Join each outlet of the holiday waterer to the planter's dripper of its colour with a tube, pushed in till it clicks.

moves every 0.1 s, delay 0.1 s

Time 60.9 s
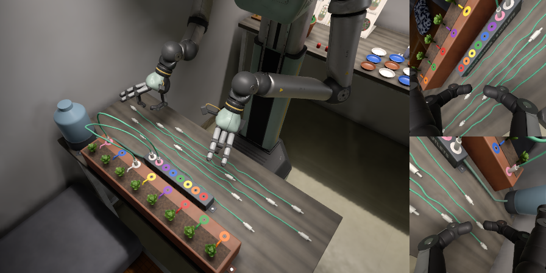C549 R447688445459582461416449482017t500482629i523602629m500516631r477602629e496657551 L514682388466584458507547588018t500518628i523397629m500483631r477397629e615656439

R510513520513485498500 L542517486503513487500
R509513520513485497500 L544520484504513488500
R508514519513486497500 L545523484504514488500
R508514518513486497500 L543523484504514488500
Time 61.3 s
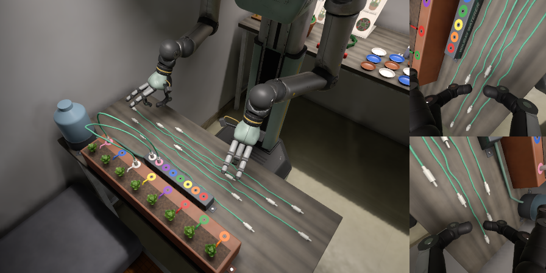C549 R451694454470590469421458454017t500482629i523602629m500516631r477602629e506658551 L533691382475592470533538586018t500518628i523397629m500483631r477397629e608659462

R505513513512486497500 L537522487504514488500
R504513507511485495500 L529521489505514489500
R502513503511485494500 L519519493505513491500
R500512500510487494500 L510515496505511493500
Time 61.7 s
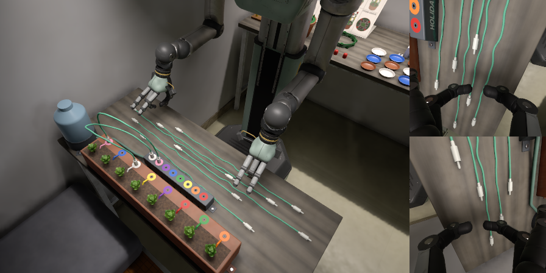C549 R453700458480596479431471434017t500482629i523602629m500516631r477602629e510658547 L545699378483597480554526580018t500518628i523397629m500483631r477397629e602659465

R499509499507490495500 L505510498503507494500
R500506500505493497500 L501506500502505496500
R500502501502496499500 L501502501
hold
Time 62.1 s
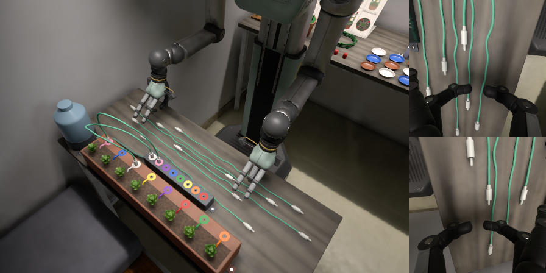C549 R453704458488598486439482423017t500482629i523602629m500516631r477602629e511659539 L546704377488598486564518575018t500518628i523397629m500483631r477397629e601659461

R501500501
hold
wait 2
L500500501
R499500501
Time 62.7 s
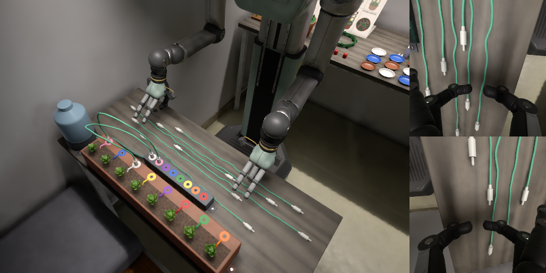C549 R453704458489598486440482422017t500482629i523602629m500516631r477602629e511659539 L546704377488598486563518575018t500518628i523397629m500483631r477397629e600659461

hold
hold
hold
B500504500
B501515500
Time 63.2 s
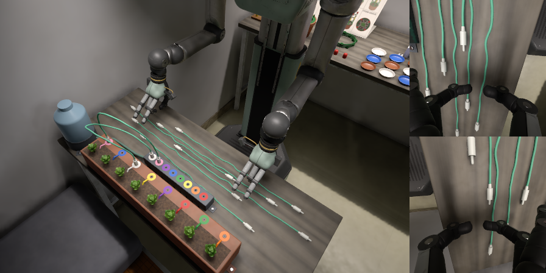C549 R453704458489598486439482422017t500482629i523602629m500516631r477602629e512659538 L546704377488598486563518575018t500518628i523397629m500483631r477397629e601659461

B501531500
B501545500
B501552500
B502554500
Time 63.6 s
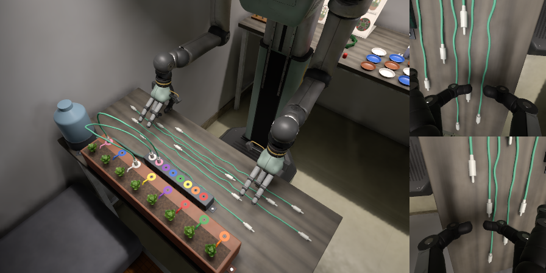C549 R463704448489598486439482422017t500482629i523602629m500516631r477602629e524659527 L557704368489598486563518575018t500518628i523397629m500483631r477397629e613659450

B502550500
R499500502 B501538500
L497498503 B500524500
hold
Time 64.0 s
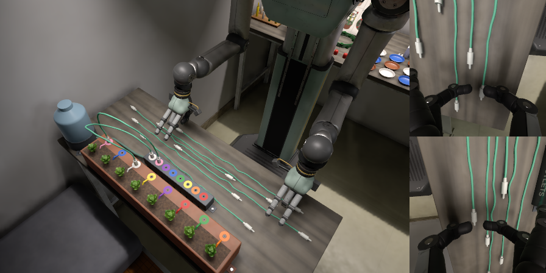C549 R478704435488598486440482422017t500482629i523602629m500516631r477602629e536659517 L572704355488598487563518575018t500518628i523397629m500483631r477397629e625659440

hold
hold
hold
hold
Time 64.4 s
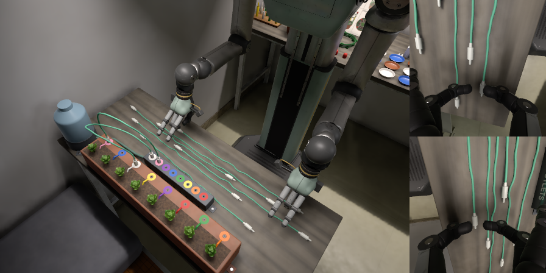C549 R478704436489598486439482423017t500482629i523602629m500516631r477602629e538659516 L572704355489598486564518575018t500518628i523397629m500483631r477397629e627659439

hold
hold
hold
hold
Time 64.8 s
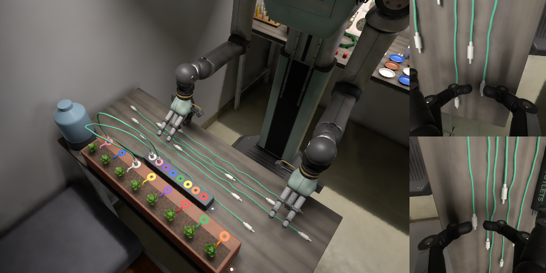C549 R479704435489598486440482422017t500482629i523602629m500516631r477602629e538659516 L573704354488598486563518575018t500518628i523397629m500483631r477397629e627659439

R499516501502501498500 L504515501502500498500
R499531501504502497500 L507530501504500497500
R500528501503502498500 L506528500
R500516501 L502516500501500499500
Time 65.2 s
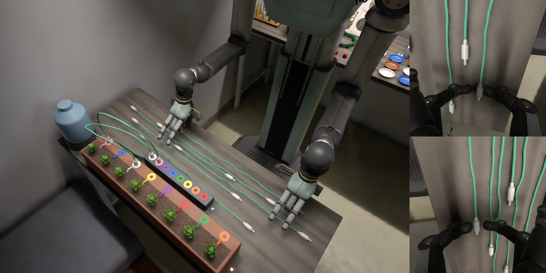C549 R479712435491599490438487423017t500482629i523602629m500516631r477602629e537659514 L574712355491599490564513576018t500518628i523397629m500483631r477397629e626659438

R501506501 L501505501
Lt500501502
hold
Rt500498503 Lt500502503
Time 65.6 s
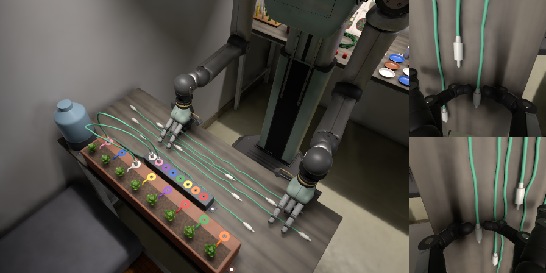C549 R479714435491599490437487423015t500484627i523602629m500516631r477602629e537659513 L575714355492599490564513576016t500516627i523397629m500483631r477397629e626659437

Rm500498500 Lt500501503m500502500
Rt500502502m500495500 Lt500498502m500505500
Rm500495500
Rt500503502m500495500 Lt500497502m500505500
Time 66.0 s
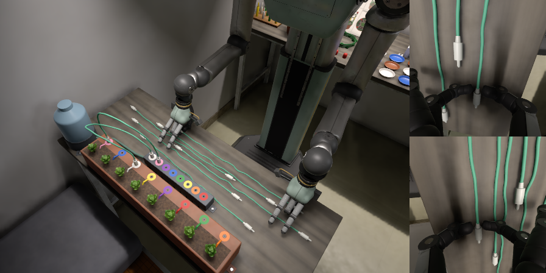C549 R479714435492599490437487423011t500484627i523602629m500513631r477602629e537659513 L575714355492599490564512576011t500515627i523397629m500486631r477397629e626659437

Rm500495500 Lm500505500
Rt500502502m500495500 Lt500498502m500505500
Rt500501500m500494496r500499501 Lt500498502m500505500
Rt500508496i500496504m500483488r500497503 Lt500498502m500502500
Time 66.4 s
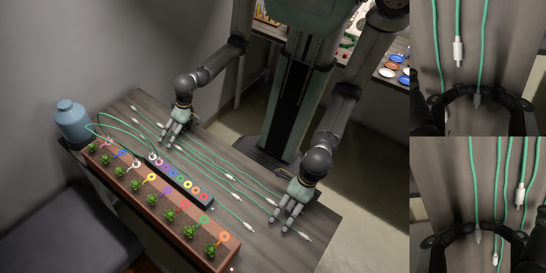C549 R479714435491599490437487423006t500486627i523602629m500510631r477602629e537659513 L575714355492599490564513576004t500512627i523397629m500491631r477397629e626659437

Rt500515491i500494505m500474478r500495504 Lt500498500i500501501m500507496r500501501
Rt500518489m500472476r500494505 Lt500490495i500504504m500519487r500504504
Ri500494505m500474478r500494505 Lt500484489i500506505m500528476r500506505
Ri500494505m500474479r500494505 Lt500482488i500506505m500529474r500506505
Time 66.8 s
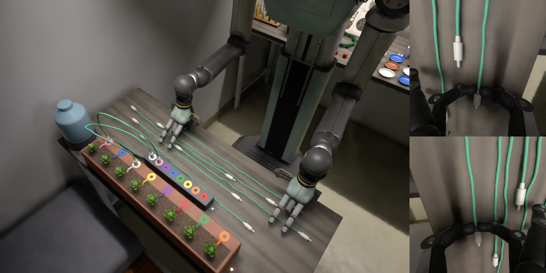C549 R479714435492599490437487423000t500488626i523597634m500505628r477598633e537659513 L575714355492599490564513576000t500511627i523399630m500493630r477399630e626659437

Rt500518490i500493505r500493505 Li500506505m500529475r500506505
Rt500518489m500473478r500493504 Li500506505r500506505
Rr500493504 Li500507505r500507505
Ri500495503m500472477r500493504 Li500507505
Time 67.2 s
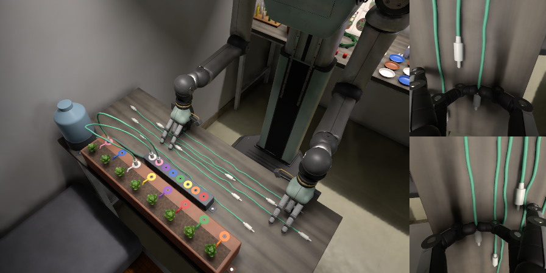C549 R479714435491599490437487423000t500489626i523590639m500506629r477589639e537659514 L575714355492599490564513576000t500510626i523407637m500493630r477407637e626659437

R500501501i500494504r500493504
R500499501 L500498500i500505503r500505503
R501495501r500493504 L500494501i500503502r500506503
R502490500i500498501m500473478r500494503 L499488502t500484490m500528477r500506503
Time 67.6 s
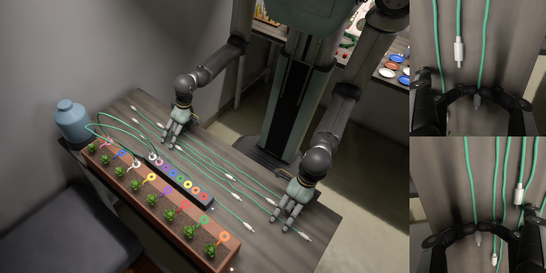C549 R479714435491599490437486423000t500489627i523587641m500505629r477585641e537659514 L575714355492599490564513576000t500510626i523413641m500493630r477412640e626659437

R503485500t500517489m500474479r500494503 L498484503t500487492i500504502m500524481r500506503
R504484499t500514492i500499500m500478484r500494503 L498484503t500490495m500520486r500507503
R504487499t500511494i500496502m500482488r500493503 L498488503t500492497m500516490r500507503
R502493499t500509495m500485490r500496502 L499493502t500492496i500503501
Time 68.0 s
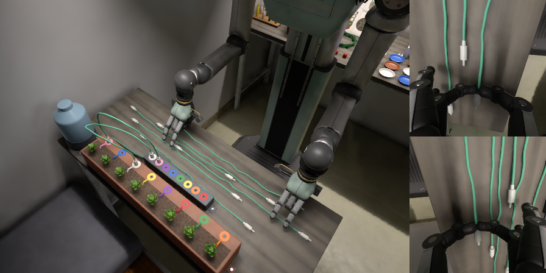C549 R480708434491599490437487423000t500489628i523584643m500505630r477577645e536659514 L573707356492599490564513576000t500511627i523417643m500493631r477421645e627659437

Ri500496502m500484490r500499500
Ri500498501
Li500502501r500499500
Rt500510494i500507496m500484489r500507497 L500499501
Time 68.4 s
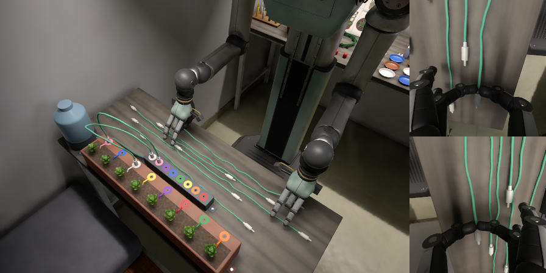C549 R480707434491599490437487423000t500489629i523581644m500505631r477576646e536659514 L573707356492599490564513576000t500511628i523419644m500493631r477423646e627659437

Ri500517489r500517491
Ri500518488r500520488
Ri500516488r500519487
R501499500i500510492r500514489
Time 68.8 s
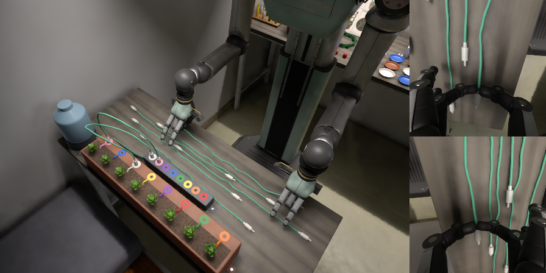C549 R480707434491599490437487423000t500489629i523598633m500505631r477594635e536659514 L573707356492599490564513576000t500511628i523421645m500493631r477422645e627659437

Rr500509493
Rr500505496
hold
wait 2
R501495500498501501500 L500495501498499502500
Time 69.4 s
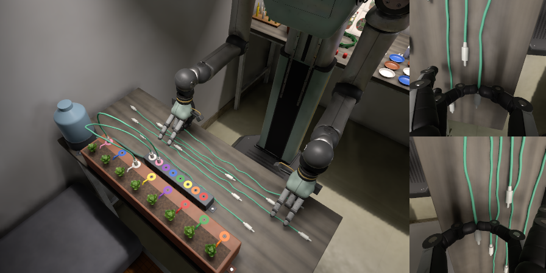C549 R480707434491599490437487423000t500489629i523604628m500505631r477603628e536659514 L573707356492599490564513576000t500511628i523421645m500493631r477422645e627659437

R501490500496503502500 L500490500496497503500
R502481499494505505500 L499482500492495506500
R502473497491507507500 L498476501489494509500
R503468497489508508500 L497470501487493510500
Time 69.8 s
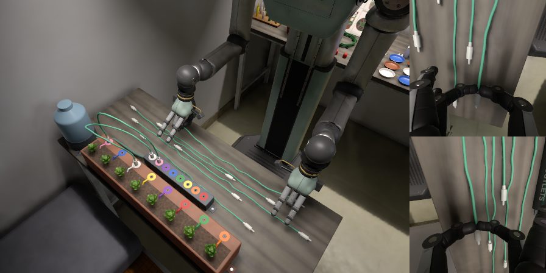C549 R480701433485598484434478428000t500489629i523604628m500505631r477603628e536659519 L573702355486597481559524577000t500511628i523421645m500493631r477422645e630659442

R503467497488508509500 L497468501486493511500
R503466495488509509500 L497468499486492511500
R503467495487509508500 L497469499487492512500t500490495i500501500m500518487
R502470494486508507500 L497471500487492512500t500491495m500517488
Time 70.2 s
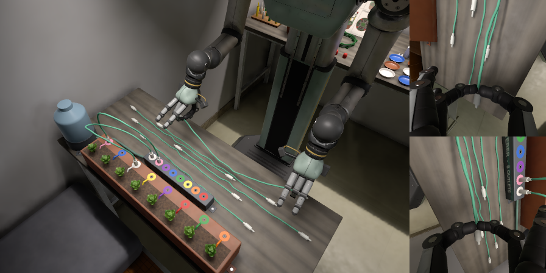C549 R481687431470591470430458443000t500489629i523604628m500505631r477603628e524656532 L571688355475588460544548576000t500511628i523421645m500493631r477422645e642658446

R502473493485507505500 L497473500488492513500t500489494i500501500m500520486
R503476491484506503500 L498475500489492514500t500492495m500516489
R504477490482505502500 L497475500490491515500t500494497i500498499m500512492r500498499
R503478490482505502500 L498477500490491514500i500496498m500513492r500496498e517494496
